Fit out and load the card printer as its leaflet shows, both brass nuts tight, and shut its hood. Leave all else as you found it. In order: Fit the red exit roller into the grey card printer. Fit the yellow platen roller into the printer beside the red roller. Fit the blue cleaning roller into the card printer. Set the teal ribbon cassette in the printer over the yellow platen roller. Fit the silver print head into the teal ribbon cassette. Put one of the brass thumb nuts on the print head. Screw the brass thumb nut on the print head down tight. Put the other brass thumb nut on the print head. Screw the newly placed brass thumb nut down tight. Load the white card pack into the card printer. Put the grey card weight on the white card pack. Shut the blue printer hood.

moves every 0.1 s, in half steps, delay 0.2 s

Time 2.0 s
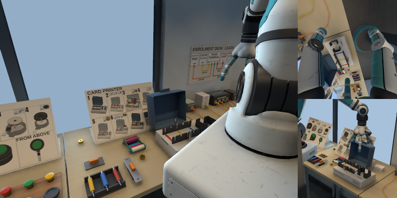C522 R604546432500600500431500428158t500410647i585472647m553573647r447573647l415472647e571440347

hold
B504496500
B513488500
R500500504 B522479500
B525475501
B521479501
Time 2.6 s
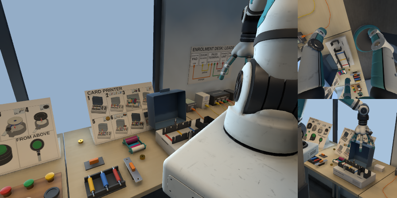C522 R604545436500600501431500428158t500410647i585472647m553573647r447573647l415472647e571440350

B511490500
hold
hold
hold
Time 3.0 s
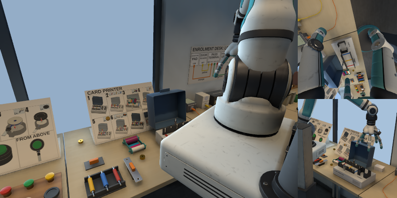C522 R603547449500600499431499428158t500410647i585472647m553573647r447573647l415472647e570440362

hold
R500502504
hold
hold
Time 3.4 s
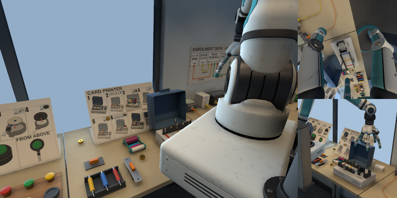C522 R603546447500600500431500428158t500410647i585472647m553573647r447573647l415472647e570440361

hold
Ri502500499l498500499
Ri509497496l491497496
Ri513496493l487496493
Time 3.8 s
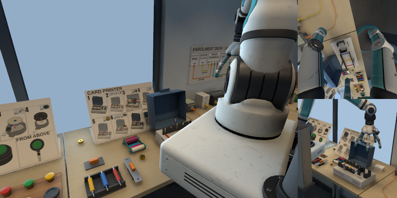C522 R603546447500600500431500428158t500410647i586472647m553573647r447573647l414472647e570440361

Ri516495490l484495490
Ri513496492l487496492
Ri512496491l488496491
Ri509497493l491497493
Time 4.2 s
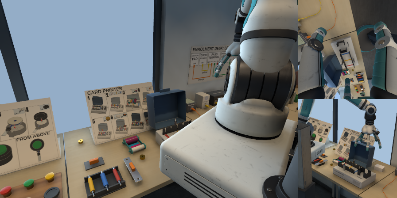C522 R603546447500600500431500428158t500410647i600468639m553573647r447573647l400468639e570440361

Ri507497494l493497494
hold
R495488497t500503500i502499498m498497500r502497500l498499498
R486468492t500507500m496494500r504494500
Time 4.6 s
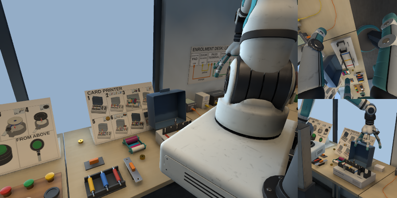C522 R603546447500600500431500428158t500410647i612464630m553573647r447573647l388464630e570440361

R461470479500502500500t500510500m495492500r505492500
R428496461500506500500t500510500m494492500r506492500
R406522450500506500500t500509500m494492500r506492500
R400534449500506500500t500507500m494492500r506492500
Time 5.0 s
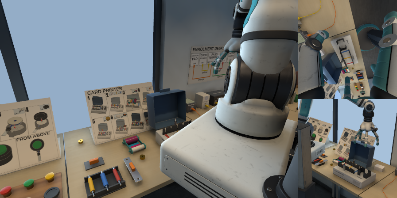C522 R598542444500600500430500429146t500419647i612463629m548565647r452565647l388463629e568439357

R400538449499508502500t500505500m494491500r506491500
R401540447499508502500t500505500m494491500r506491500
R401542447499506502500t500506500m493491500r507491500
R401542447499506502500t500507500m493491500r507491500
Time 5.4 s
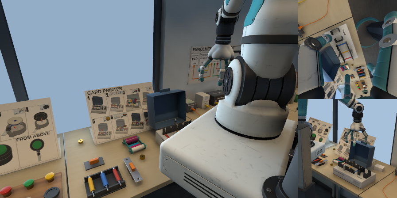C522 R576549433501600500426500433123t500428647i613463629m540555647r460555647l387463629e563438346

R401540447499506502500t500508500m493491500r507491500
R401540447499506502500t500508500m493491500r507491500
R400540449499508502500t500508500m493491500r507491500
R402542450499508502500t500508500m493491500r507491500
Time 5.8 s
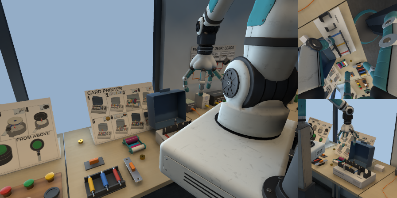C522 R555558422501600500423500436099t500437647i613463629m532544647r468544647l387463629e563437339

R403542448499506502500t500509500m493491500r507491500
R403542448501506503500t500510500m493490500r507490500
R401542447500506504500t500510500m493490500r507490500
R401544447498506503500t500511499m493490499r507490499
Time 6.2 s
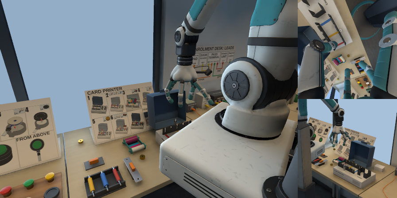C522 R534567411501600499420501440074t500448647i613463629m524534647r476533647l387463629e563437340

R403544448499506502500t500511499m493490499r507490499
R403544448501508503500t500511500m497495500r503495500
R404544447501508503500t500511500m497496500r503496500
R404546447500506504500t500511500m498497500r502497500
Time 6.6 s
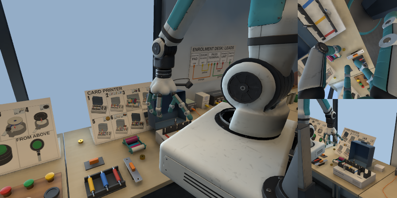C522 R513576399501600500417501444046t500462646i613463629m516522647r484522647l387463629e558438347

R403546448498506503500t500508500m499499500r501499500
R403544448499506502500t500505498i499501502m496494498r504494498l501501502
R403544448501506503500t500501500i501500500m500499500r500499500l499500500
R406546450501506503500t500503500
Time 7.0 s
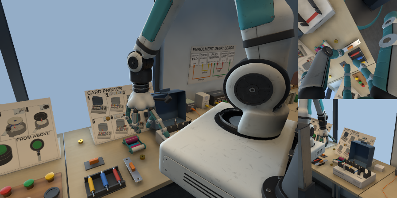C522 R492586388501600500414501448033t500474647i613463629m514519647r486519647l387463629e544440354

R420546459499506502500t500506498i499500501m497497498r503497498l501500501
R441544469t500500501i500500499m500501500r500501500l500500499
R465534484498502503500t500499500m499500500r501500500
R487516494t500499501m502503501r498503501
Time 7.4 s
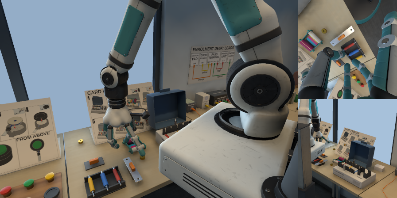C522 R473596378501600501412502452025t500479645i613463629m512516645r488516645l387463629e526447357

hold
Rt500500501i502499498l498499498
Ri502499498l498499498
hold
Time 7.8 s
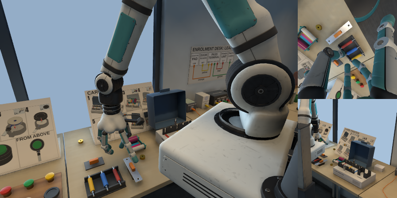C522 R470599376500600500412500453030t500477646i609465633m513519646r487519646l391465633e520450357

Ri504499496l496499496
R503496502
hold
R504498500
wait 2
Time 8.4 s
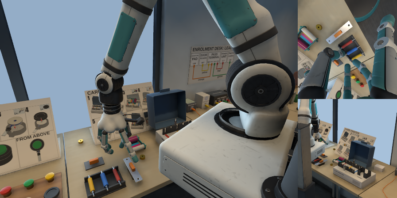C522 R470599377500600500412500453031t500477647i609465633m513519646r486519646l391465633e520450358

hold
R503506499e498510499
R503522499e498524499
R502536501e497538501
R502548501e493546503
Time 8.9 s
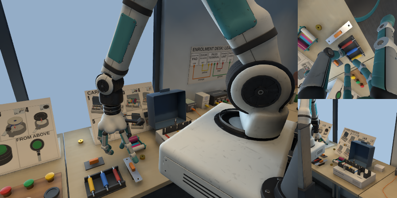C522 R470601377500600500412500453031t500477647i609465633m513519646r486519646l391465633e520450358

R503550499e492548502
R503544499e497544501
R503538499e500542500
R504536500e501540498
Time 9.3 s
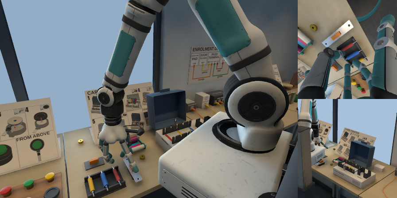C522 R470611377500600500412500453031t500477647i609465633m513519646r486519646l391465633e519459358

R504538500e500540500
R502538501e500540500
R502534501e503540499
R502524501e510534495
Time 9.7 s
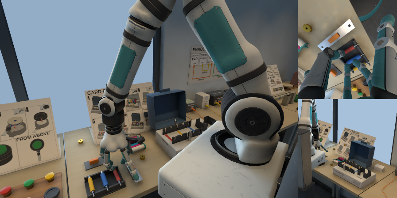C522 R470620377500600500412500453031t500477647i609465633m513519646r486519646l391465633e519468358

R503510499
hold
hold
hold
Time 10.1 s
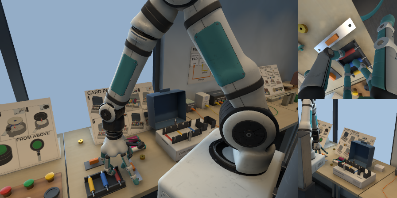C522 R470624377500600500412500453031t500477647i609465633m513519646r486519646l391465633e521475357

hold
R499516497500502500500
R498532496
R498538496
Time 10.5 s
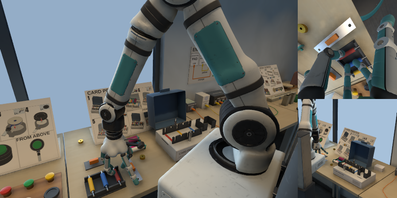C522 R470624377500600500412500453031t500477647i609465633m513519646r486519646l391465633e520475358

R499534497
R501530498
R503522499t500502499m500499500r501499500
R503512499t500506499m498496500r502496500
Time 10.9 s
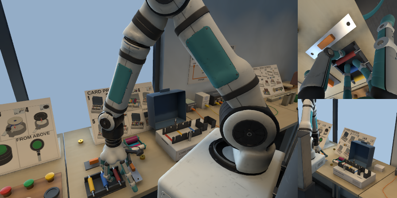C522 R469632376500600500412500453031t500477647i609465633m513519646r486519646l391465633e514479359

Rt500505500
Rt500504500m497496500r503496500
Rt500504500m497496500r503496500
Rt500505500m497496500r503496500
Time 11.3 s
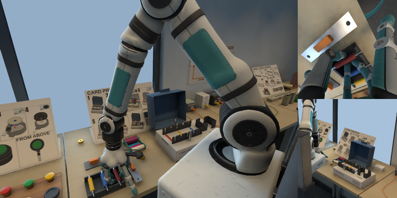C522 R469635376500600500412500453023t500482646i609465633m512516647r488516647l391465633e512481360

Rm497496500r503496500
Rt500499500m497496500r503496500
Rt500502499m499499499r501499499
Rt500506497i503499497m498497497r502497497l497499497
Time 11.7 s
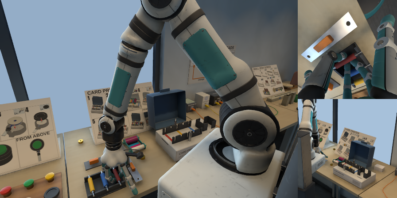C522 R469635376500600500412500453015t500485647i609465633m509512647r491512647l391465633e512481360

Rt500510495i499500500m497495496r503495496l501500500
Rt500510495i496501503m496494496r504494496l504501503
Ri495502504l505502504
Ri497501503l503501503
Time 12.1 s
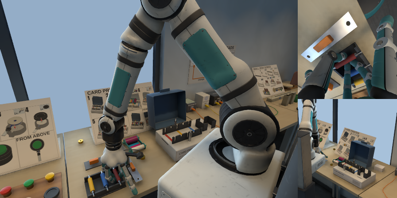C522 R469635376500600500412500453013t500485647i606465635m508512646r492512646l394465635e512481360

Ri499501501l501501501
Ri499500500r503494497
Rm497494497l501500501
R503496499i498500501
R503488499i495502503
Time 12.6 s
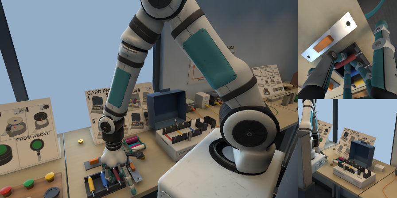C522 R469635376500600500412500453013t500486646i600468640m508512646r492512646l399467639e512481360

R503476502
R510460506
R522448513i497501502r503493496
R548444533
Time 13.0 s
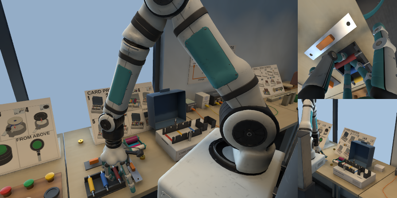C522 R470632376500600500412500453013t500486646i595469642m508512646r492512646l401468641e513479360

R574446552
R588450563501498498500
R592456565
R593460566501498498500m498493496r502493496
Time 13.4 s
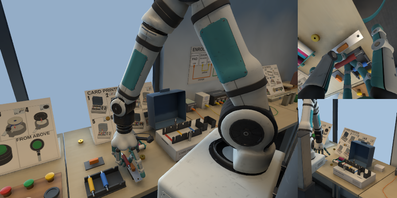C522 R481620384500600500412500453012t500486646i593470644m508512646r492512646l401468641e526472359

R595462567
R596462570
R595462571501498498500
R594464573
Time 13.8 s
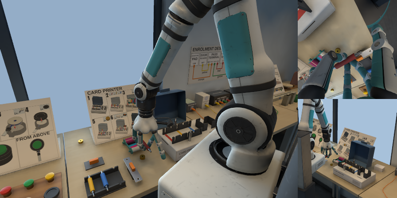C522 R501612398500600500412500452012t500486647i593470644m508511646r492511646l401468641e542466359

R590468575501498498500
R582472577501500498500
R573478577501502498500
R553494563501504498500
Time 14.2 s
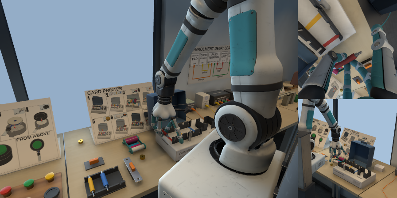C522 R520605413499600500413499451012t500486647i593470644m508511646r492511646l401468641e553464357

R535510542
R517512522
Rt500509495i500500499m499494497r501494497
hold
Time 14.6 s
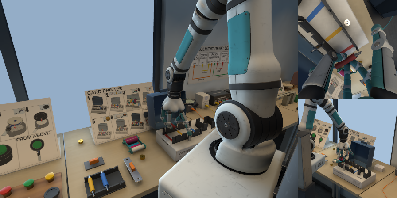C522 R530604425499600500412499453012t500486647i593470644m508511646r492511646l401468641e554465362

Ri499500500
Ri497501501
hold
R498508499
R496524495
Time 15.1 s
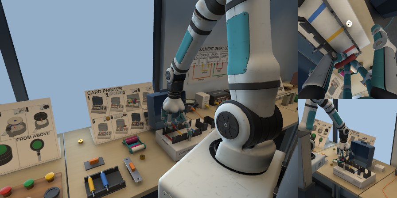C522 R530605425500600500412500453012t500486646i592470644m508511646r492511646l401468641e554465363

R494536494
R494540494500502500500
R495534497
R499524497
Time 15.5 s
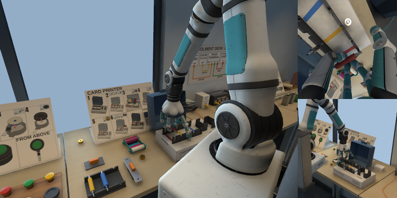C522 R529609424500600500412500453012t500486646i590471645m508511646r492511646l401468641e552466366

R501520498
R503522499
R503524499
R502522501
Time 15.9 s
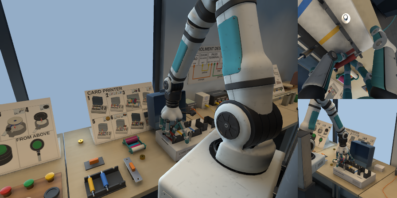C522 R528616424500600500412500453012t500486646i589471645m508511646r492511646l401468641e550468372

R500516500
hold
hold
hold
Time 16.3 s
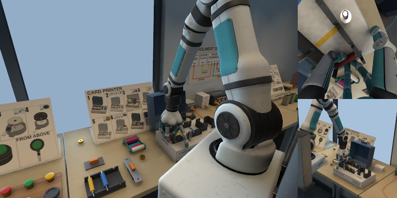C522 R528621424500600500412500453012t500486646i589471645m508511646r492511646l401468641e548470376

hold
hold
R502500497
hold
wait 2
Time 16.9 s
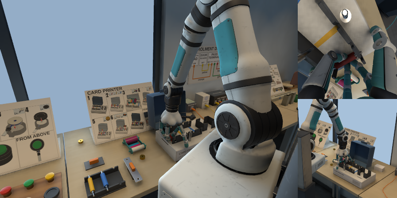C522 R528621424500600500412500453012t500486646i589471645m508511646r492511646l401468641e548470376

Rt500505498m500497499r500497499l499500500
Rt500499500m500499500r500499500
Rm500501500r499500500
Rt500499500m501501500r499500500
Rt500499500r499501500l501500501
Rt500498500m501501500l500500501
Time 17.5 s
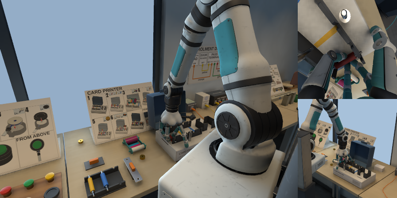C522 R528621424500600500412500453015t500485646i589471645m509513646r491512646l401468641e548470376

Rt500495500m503503500r497504500
Rt500495500r496504500
Rt500495500r496504500
Rm501501500r499501500
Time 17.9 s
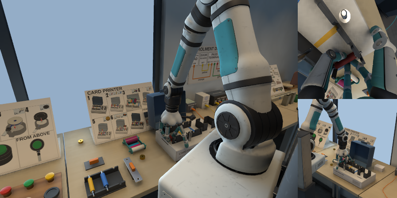C522 R528621424500600500412500453020t500482646i589471645m510514646r490514646l402468641e548470376

hold
hold
R494472494500502500500t500496500i507498497m502503500r499502500l495498496
R484450483500508500500t500496501i515495492r498503501l494498496
R455454459504522498500t500498501i516495490m502503501l489497492
